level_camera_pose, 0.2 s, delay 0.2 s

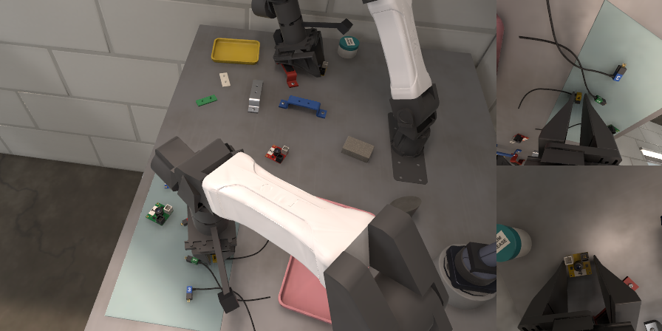R 199 650 803, 35 93 -12, -32 0 -95, 49. L -42 642 275, -1 99 17, -99 1 -10, 17. Camera 661, 2 80 60, 100 -2 0
R550662451535593488468500405049 L490660319499599517401501490017

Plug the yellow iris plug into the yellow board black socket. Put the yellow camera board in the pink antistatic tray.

R550662451535593488468500405027 L489661319499599517401501489000
